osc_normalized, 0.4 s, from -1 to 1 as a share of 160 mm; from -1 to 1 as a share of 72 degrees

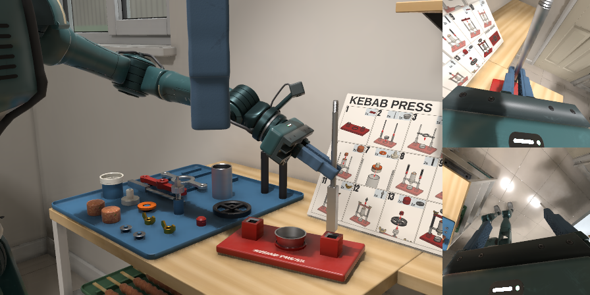R 378 -325 382, 0 0 -100, 0 -100 0, 110. L 591 176 175, 74 -45 -50, -52 -85 -1, 9. Base. Camera 376 -652 425, 3 97 -24, 100 -3 -2

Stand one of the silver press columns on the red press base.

[0.000, 0.000, 0.000, 0.000, 0.000, 0.000, -1.00, 0.002, -0.001, -0.049, 0.000, 0.001, -0.007, 0.99, 0.000, 0.000, 0.000]
